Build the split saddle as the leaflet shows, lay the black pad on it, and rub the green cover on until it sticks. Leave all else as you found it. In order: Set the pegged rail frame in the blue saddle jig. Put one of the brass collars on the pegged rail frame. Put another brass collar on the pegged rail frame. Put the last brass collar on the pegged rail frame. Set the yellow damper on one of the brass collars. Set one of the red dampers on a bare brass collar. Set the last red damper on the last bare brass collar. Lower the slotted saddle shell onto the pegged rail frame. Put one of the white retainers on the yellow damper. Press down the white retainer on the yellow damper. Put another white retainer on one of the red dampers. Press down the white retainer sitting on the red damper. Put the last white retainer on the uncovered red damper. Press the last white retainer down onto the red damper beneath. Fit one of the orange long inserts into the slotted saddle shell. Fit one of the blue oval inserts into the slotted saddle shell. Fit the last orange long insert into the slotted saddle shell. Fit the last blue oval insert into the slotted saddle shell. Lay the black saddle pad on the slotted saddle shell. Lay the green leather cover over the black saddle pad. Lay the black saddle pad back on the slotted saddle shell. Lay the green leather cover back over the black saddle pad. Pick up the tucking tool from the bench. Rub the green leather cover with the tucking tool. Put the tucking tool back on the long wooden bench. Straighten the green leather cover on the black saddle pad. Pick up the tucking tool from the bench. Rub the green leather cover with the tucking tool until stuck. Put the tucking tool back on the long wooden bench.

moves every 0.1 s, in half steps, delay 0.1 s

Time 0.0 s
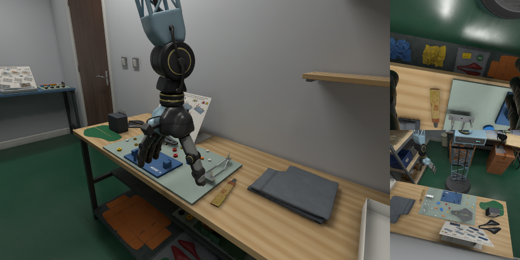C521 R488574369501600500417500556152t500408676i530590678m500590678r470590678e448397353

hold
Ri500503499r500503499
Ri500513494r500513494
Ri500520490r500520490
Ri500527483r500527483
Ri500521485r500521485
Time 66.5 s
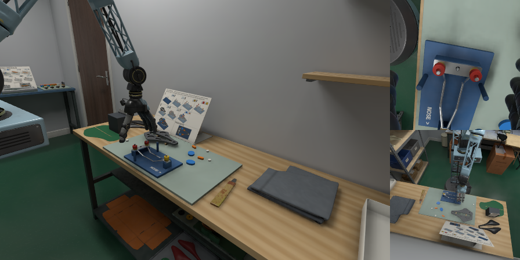C521 R436595485500600500560500580152t500407676i530591678m500591678r470590678e394426448

R527522593501532498500
R528524591501534498500
R528526591501534498500
R528528591501534498500
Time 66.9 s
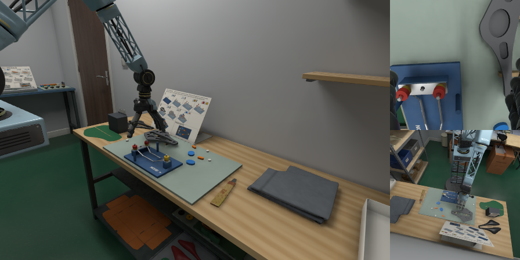C521 R442600505500600499578501562152t500407676i530591678m500591678r470590678e391439461

R529530589501532498500
R526532585501532498500
R525532580503530499500e493568548
R519530564503522499500e497558538
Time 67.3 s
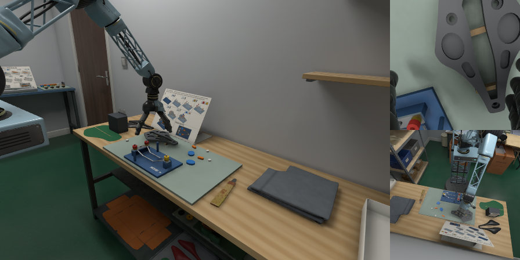C521 R448607524500600499591501541152t500407676i530591678m500591678r470590678e390454473

R513528544503514499500
R508518521
R504506505501502498500
hold
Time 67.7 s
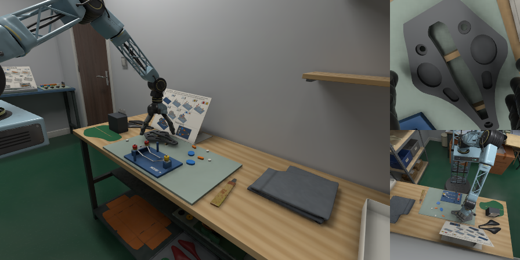C521 R450612532500600500595501533152t500407676i530591678m500591678r470590678e390460477

hold
R501506498
R501514498
R498524499
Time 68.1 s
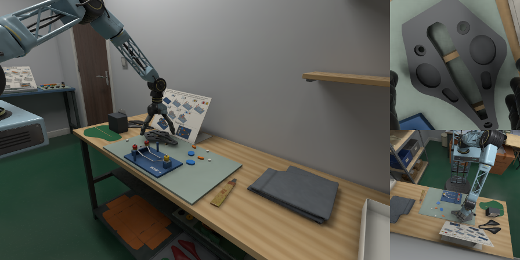C521 R450612532500600500595500533152t500407676i530591678m500591678r470590678e390461477

R498528499
R500524500
R500518500
R500510500
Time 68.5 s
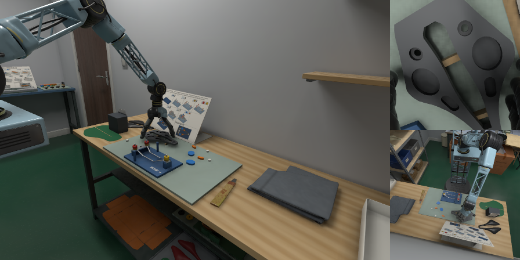C521 R450618532500600500595500533152t500407676i530591678m500591678r470590678e392464478

hold
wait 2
Rt500504500i500496500m500496500r500495500
Rt500505500i500494500m500495500r500494500
Rt500505500i500495500m500495500r500494500
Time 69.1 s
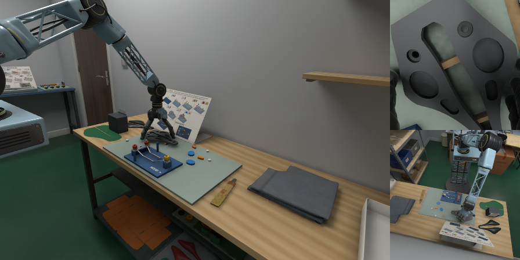C521 R450618532500600500595500533152t500410676i530588678m500588678r470587678e392465478

Rt500504500i500495500m500496500r500494500
Rt500504500i500495500m500495500r500494500
Ri500501500m500496500r500495500
Rt500498500i500501500m500496500r500495500
Rm500496500r500499500
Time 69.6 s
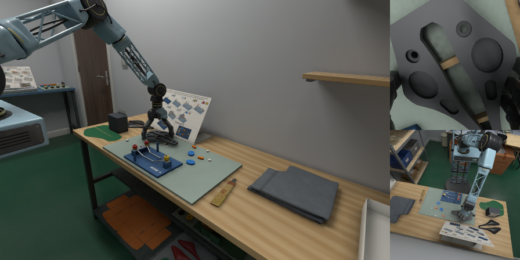C521 R450618532500600500595500533143t500414676i530585678m500580678r470578678e392465478

Rm500496499
Rm500496499r500501500
Rm500501500
Rt500511502i500495501m500496501r500494501
Rt500521504i500489503m500491502r500488502
Rt500528505i500486504m500486503r500485503
Rm500486503r500485503
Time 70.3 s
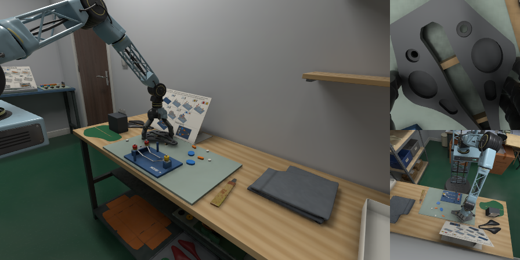C521 R450618532500600500595500533136t500416677i530582679m500576678r470577678e392464478

Rt500526504i500485503m500484502r500483502
hold
Rr500484502
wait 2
R500492500
R500476500
R499454490
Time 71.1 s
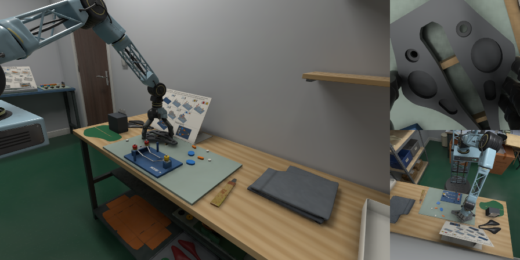C521 R450617532500600500595500533136t500415676i530581679m500575678r470575678e391463478

R499438476
R498434451
R497438427
R497448408
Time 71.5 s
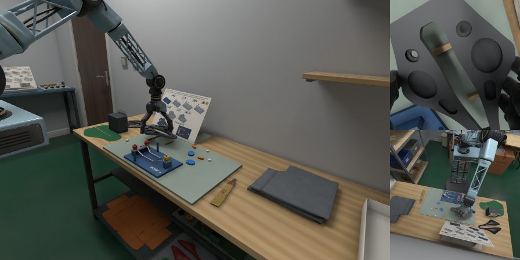C521 R450604522500600500595499533136t500415676i530581679m500575678r470575678e390449470

R496458398
R495470395e503440450
R496478394e507448452
R496484391e512452451
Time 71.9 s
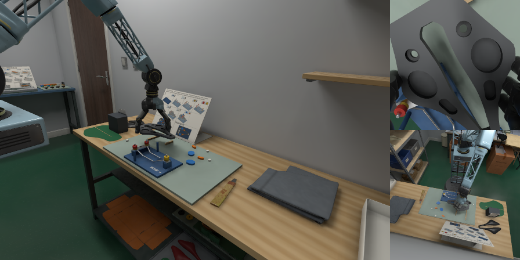C521 R449597499501600500595499533136t500415676i530581679m500575678r470575678e391435459

R496488391e517456451
R496496394e522464455
R497504401e526472459
R498512418t500528505i500487503m500486502e527486472
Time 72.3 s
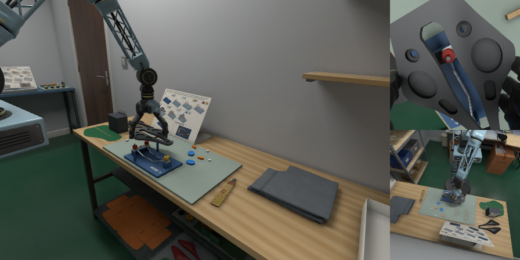C521 R448596477501600500595499533136t500415676i530581679m500575678r470575678e396427448

R498522444e527500487
R499522468e521508497
R499512487e509506501
Re501502503
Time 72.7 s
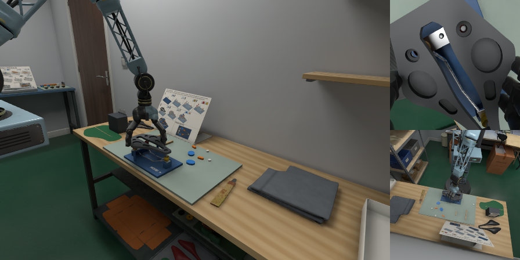C521 R448600468500600500595500533136t500415676i530581679m500575678r470575678e400427446

hold
hold
R502506501
R503510502
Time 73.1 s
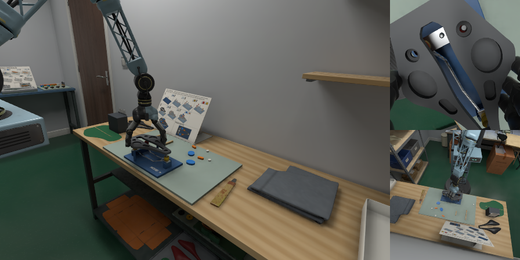C521 R448600469500600500595500533136t500415676i530581679m500575678r470575678e401428447

R503512502
R502510501
R499508497
R501508498
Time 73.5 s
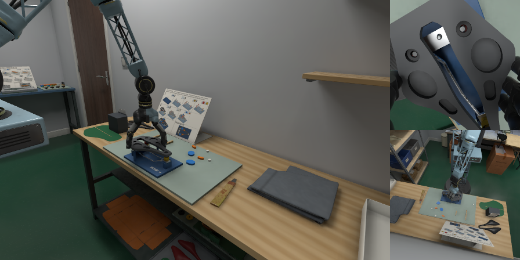C521 R448603469500600500595500533136t500415676i530581679m500575678r470575678e402429448

R500510500
R500508500
R500506500
hold
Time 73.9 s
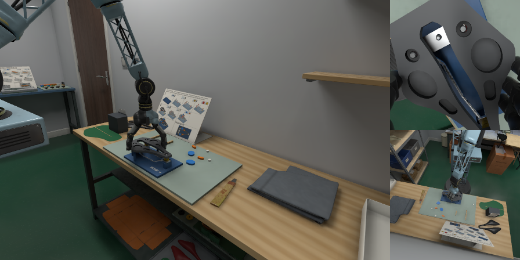C521 R448605469500600499595500533136t500415676i530581679m500575678r470575678e404431449

hold
Rt500521504i500491502m500490502r500489502
Rt500507502i500497501m500497501r500496501
Rt500499500i500501500m500501500r500501500
hold
Rt500499500r500501500
Ri500501500m500501500
Rt500498500i500503500m500503500r500503500
R500498500t500495500i500507500m500510500r500508500
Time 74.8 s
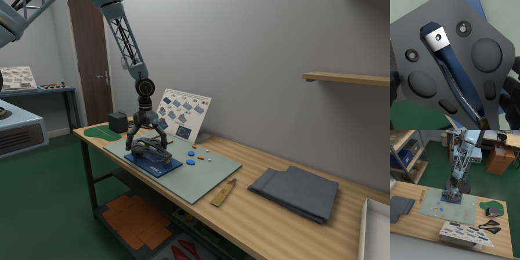C521 R448605469500600500595500532142t500412675i530584678m500578678r470578678e404431449

R500490500t500494500m500513500r500507501
R500478500t500496500m500509500r500506501
R498458499t500499500r500506500
R498448499
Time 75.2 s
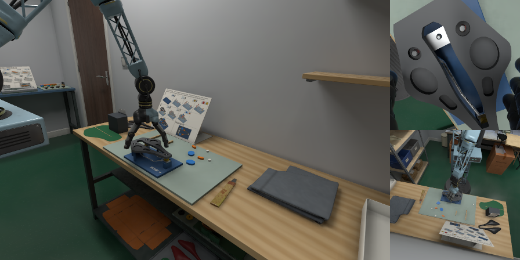C521 R448600469500600500595500533152t500406675i530590678m500590678r470588678e401427447

R500462500
hold
hold
hold
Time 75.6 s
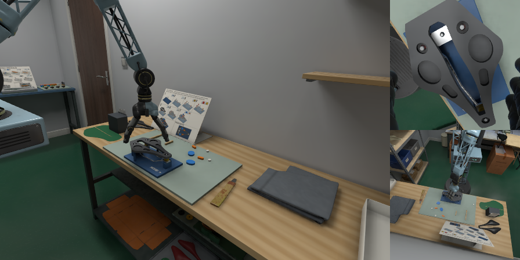C521 R448595469500600500595500533152t500407675i530590678m500590678r470591678e398425445

Ri500501500
Ri500506497r500505498
Ri500517492r500517492
Ri500523487r500521489
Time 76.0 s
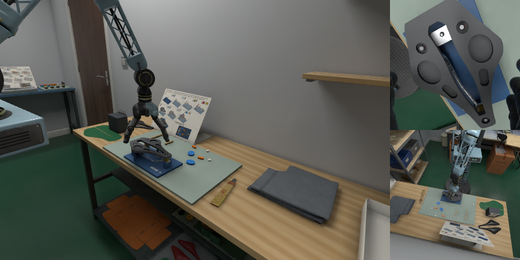C521 R448595469500600500595500533152t500407675i530597675m500590678r470597675e398425445

Rt500501501r500525484
Ri500515489r500517487
Ri500513490r500512490
Rr500505496
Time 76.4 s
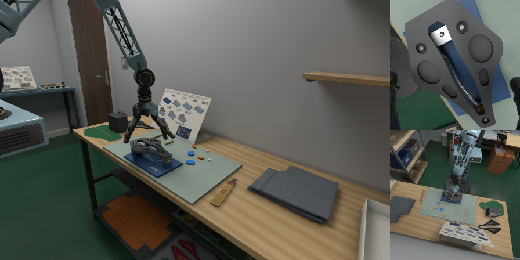C521 R448595469500600500595500533152t500407676i530620661m500590678r470620662e398425445

Rr500505496
R506498499t500502500m500498500r500503497
R531498500t500505500m500495500e512508503
R558500501502498501500t500508500m500492500e528516504
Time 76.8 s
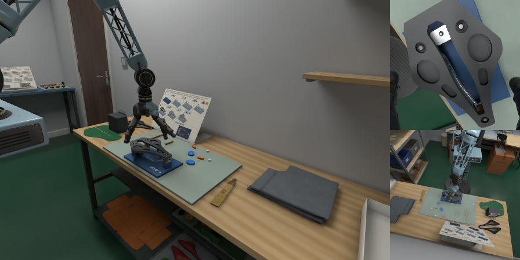C521 R451595469501600500595500533152t500410677i530625657m500587679r470622659e399425445

R580502501501496503500t500509499m500491499e541522502
R590502500500494500500t500510499m500490499e549526501
R587502501500494500500t500509499m500490499
R580504501500496500500t500507500m500490500
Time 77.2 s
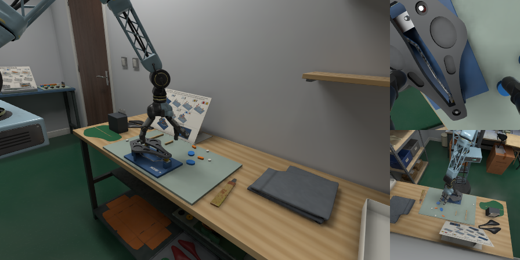C521 R468595469499600500593501536129t500422676i530625657m500574678r470621660e409430445

R574506499501496498500t500506500m500490500
R568504501501496498500t500506500m500489501
R563504502501496498500t500507499m500489500
R558506501t500508499m500489500
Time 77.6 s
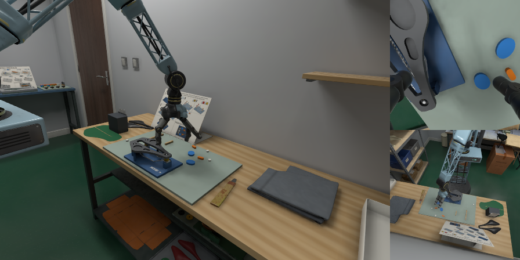C521 R484596469500600500592501539109t500429676i530625657m500561678r470621660e417436445

R552508500501496498500t500508500m500489500
R550506499t500508500m500489500
R547508501500498500500t500509500m500488495
R544508502500498500500t500509500m500488490
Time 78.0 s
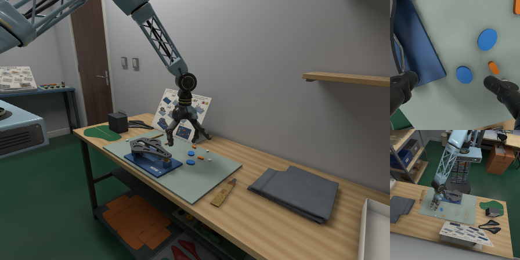C521 R495598469500600500591500541086t500438676i530625657m500547677r470621660e424441445

R542508501t500510500m500489486
R540508500501498498500t500509500m500490487
R538510500501496498500t500509498m500491492
R533512500t500510493m500491497
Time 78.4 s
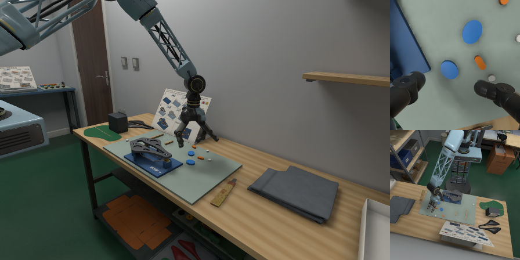C521 R503600469500600500590500543061t500449676i530625657m500533661r470621660e429445445

R533510500500498500500t500511488m500494499
R533510500t500511484m500494499
R531512500500498500500t500510488m500496500
R529512499t500509493m500497500
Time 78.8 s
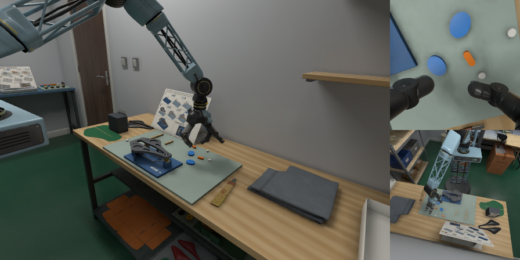C521 R510603469499600500590501544038t500464660i530625657m500525660r470621660e434450445

R527512498501498498500t500507498
R526514500t500506500
R525514502t500505501
R523514501500498500500m500498499r500503497
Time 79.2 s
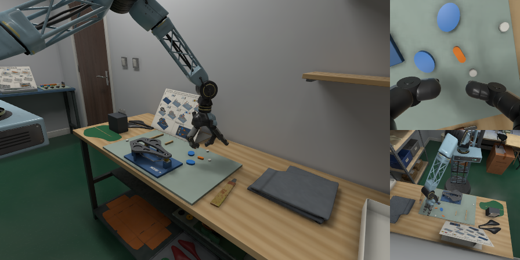C521 R516605469500600500589500545029t500471657i530625657m500524660r470621660e438454445

R520516498t500504499i500498502m500495498r500501499e513522506
R519516500t500502500i500500499m500501500r500503497
R518516502501498498500m500502501r500505496
R517518499i500502498
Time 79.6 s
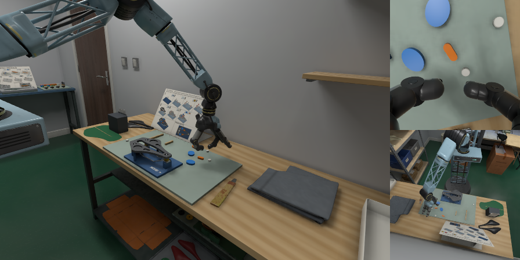C521 R520609469500600500589500546025t500474658i530621660m500523660r470621660e441459445

R514518500i500503497
R512516500i500503497r500501499
R512516500500498500500i500505496
R510516499i500503497
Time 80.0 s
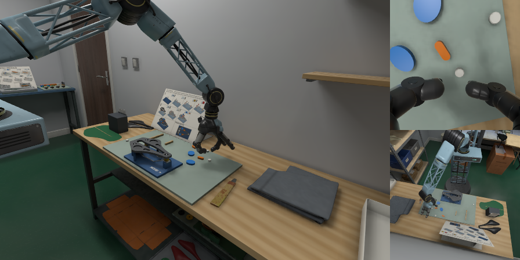C521 R523613469500600500588500547026t500474658i530620661m500524660r470625657e444463446

R507516500
R504514500i500505496
R503514499i500503497
R503514499500498500500
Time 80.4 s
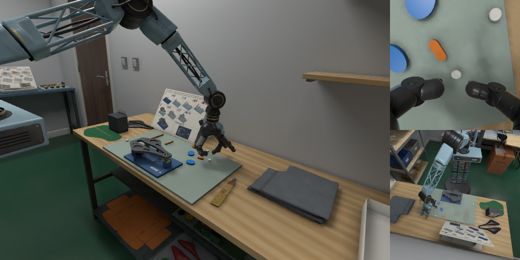C521 R525616469500600500588500548026t500474658i530621660m500524660r470625657e445466446

R502512501i500505496
R502510501i500503497
R500510500
R500510500i500505496
